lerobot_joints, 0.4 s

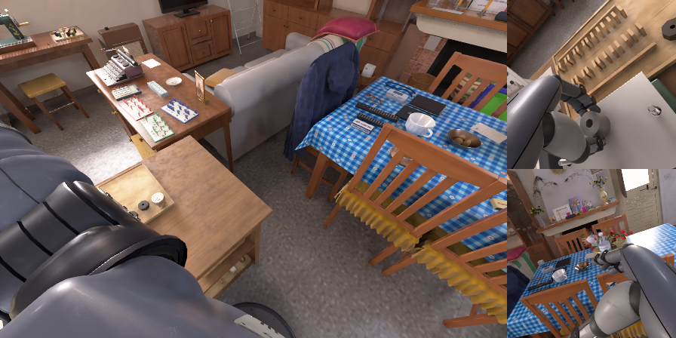R joints -10 46 64 126 82 -75 52, 407 -451 529, 61 63 -48, 78 -59 22, 96, tips 15 -12 123, 21 106 124, 4 106 125, -13 107 122, -28 104 102. L joints 5 102 -124 120 144 60 18, -58 553 122, -8 -6 -100, -20 -98 7, 24, tips 14 -28 124, 24 -68 125, 6 -67 125, -10 -43 56, -22 -41 51. Torso joints 861. Base. Head 35 51. Camera 113 44 747, 52 36 -78, 57 -82 0
{"right_j1.pos": -10.2, "right_j2.pos": 45.9, "right_j3.pos": 63.9, "right_j4.pos": 125.8, "right_j5.pos": 82.3, "right_j6.pos": -74.6, "right_j7.pos": 51.6, "right_grip.pos": 100, "right_thumb_x.pos": 14.9, "right_thumb_y.pos": -12.0, "right_thumb_z.pos": 123.1, "right_index_x.pos": 21.1, "right_index_y.pos": 105.6, "right_index_z.pos": 124.2, "right_middle_x.pos": 3.9, "right_middle_y.pos": 106.3, "right_middle_z.pos": 125.3, "right_ring_x.pos": -12.5, "right_ring_y.pos": 106.7, "right_ring_z.pos": 121.6, "right_little_x.pos": -28.2, "right_little_y.pos": 104.3, "right_little_z.pos": 102.2, "left_j1.pos": 5.0, "left_j2.pos": 101.8, "left_j3.pos": -124.0, "left_j4.pos": 119.9, "left_j5.pos": 144.2, "left_j6.pos": 60.2, "left_j7.pos": 18.3, "left_grip.pos": 25, "left_thumb_x.pos": 14.3, "left_thumb_y.pos": -28.4, "left_thumb_z.pos": 124.3, "left_index_x.pos": 23.6, "left_index_y.pos": -68.1, "left_index_z.pos": 125.1, "left_middle_x.pos": 6.0, "left_middle_y.pos": -66.6, "left_middle_z.pos": 124.6, "left_ring_x.pos": -10.0, "left_ring_y.pos": -43.3, "left_ring_z.pos": 55.6, "left_little_x.pos": -21.8, "left_little_y.pos": -41.4, "left_little_z.pos": 51.2, "t1.pos": 861.4, "forward.pos": 0.0, "left.pos": 0.0, "turn_left.pos": 0.0, "pan.pos": 34.6, "tilt.pos": 50.8}

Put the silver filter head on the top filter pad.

{"right_j1.pos": -10.2, "right_j2.pos": 45.9, "right_j3.pos": 63.9, "right_j4.pos": 125.9, "right_j5.pos": 82.3, "right_j6.pos": -74.7, "right_j7.pos": 51.7, "right_grip.pos": 100, "right_thumb_x.pos": 14.9, "right_thumb_y.pos": -12.0, "right_thumb_z.pos": 123.1, "right_index_x.pos": 21.1, "right_index_y.pos": 105.6, "right_index_z.pos": 124.3, "right_middle_x.pos": 3.9, "right_middle_y.pos": 106.3, "right_middle_z.pos": 125.3, "right_ring_x.pos": -12.6, "right_ring_y.pos": 106.7, "right_ring_z.pos": 121.6, "right_little_x.pos": -28.2, "right_little_y.pos": 104.3, "right_little_z.pos": 102.2, "left_j1.pos": 5.0, "left_j2.pos": 101.3, "left_j3.pos": -123.8, "left_j4.pos": 119.6, "left_j5.pos": 144.6, "left_j6.pos": 60.2, "left_j7.pos": 18.2, "left_grip.pos": 26, "left_thumb_x.pos": 14.6, "left_thumb_y.pos": -26.5, "left_thumb_z.pos": 124.4, "left_index_x.pos": 23.7, "left_index_y.pos": -69.7, "left_index_z.pos": 125.0, "left_middle_x.pos": 6.5, "left_middle_y.pos": -68.3, "left_middle_z.pos": 124.8, "left_ring_x.pos": -10.1, "left_ring_y.pos": -43.6, "left_ring_z.pos": 55.4, "left_little_x.pos": -21.4, "left_little_y.pos": -41.4, "left_little_z.pos": 51.2, "t1.pos": 861.5, "forward.pos": 0.0, "left.pos": 0.0, "turn_left.pos": 0.0, "pan.pos": 34.6, "tilt.pos": 50.8}
